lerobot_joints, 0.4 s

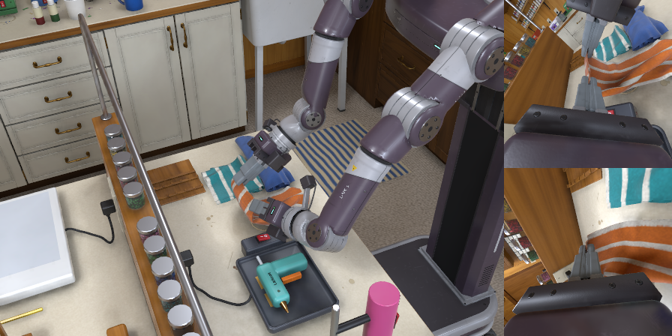R joints -25 66 56 37 36 -35 -106, 590 -22 913, 79 1 -61, -61 -2 -79, 3. L joints 11 113 -1 32 -96 -69 166, 587 78 910, 30 -89 -34, -67 5 -74, 3. Torso joints 919. Base. Camera 888 925 1780, -25 -72 -64, -93 36 -4
{"right_j1.pos": -25.1, "right_j2.pos": 66.2, "right_j3.pos": 56.3, "right_j4.pos": 36.9, "right_j5.pos": 35.6, "right_j6.pos": -34.7, "right_j7.pos": -105.6, "right_grip.pos": 3, "left_j1.pos": 10.8, "left_j2.pos": 113.4, "left_j3.pos": -1.1, "left_j4.pos": 31.8, "left_j5.pos": -95.7, "left_j6.pos": -69.5, "left_j7.pos": 166.4, "left_grip.pos": 3, "t1.pos": 919.1, "forward.pos": 0.0, "left.pos": 0.0, "turn_left.pos": 0.0}

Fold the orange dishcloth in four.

{"right_j1.pos": -25.8, "right_j2.pos": 67.2, "right_j3.pos": 56.0, "right_j4.pos": 36.6, "right_j5.pos": 36.3, "right_j6.pos": -35.2, "right_j7.pos": -105.7, "right_grip.pos": 0, "left_j1.pos": 11.2, "left_j2.pos": 113.8, "left_j3.pos": -1.0, "left_j4.pos": 31.6, "left_j5.pos": -96.2, "left_j6.pos": -69.2, "left_j7.pos": 165.8, "left_grip.pos": 5, "t1.pos": 919.1, "forward.pos": 0.1, "left.pos": 0.0, "turn_left.pos": 0.0}
